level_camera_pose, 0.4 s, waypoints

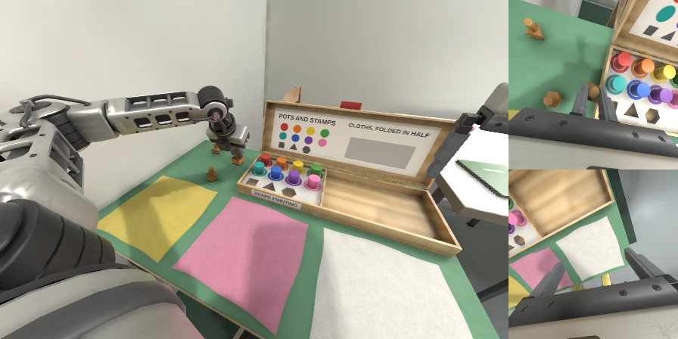R 332 156 180, 0 100 0, 81 0 -59, 110. L -57 288 496, 18 87 47, 93 0 -37, 19. Base. Head 36 36. Camera 404, 0 59 81, 100 0 0
R583539295500600500581500441110 L486572374518587547593500463019 B500500500 E500500

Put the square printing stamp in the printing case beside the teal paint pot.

L497574362511587548597500478013
